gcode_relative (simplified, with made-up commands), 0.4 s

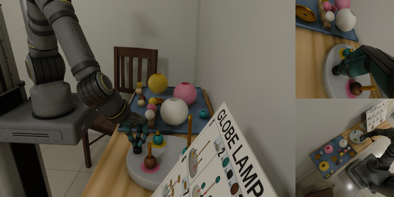R 376 -138 61, 0 0 -100, 76 65 0, 0, tips 13 34 105, 18 44 106, 4 44 106. Base. Camera 479 -659 410, -12 92 -38, 99 12 -3

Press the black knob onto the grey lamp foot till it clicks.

G91 G1 X0.8 Y-0.2 Z-3.8
M100 (thumb) 0.8 3.9 -1.6
M100 (index) -0.7 -2.5 -1.1
M100 (middle) 0.0 -0.2 -0.4
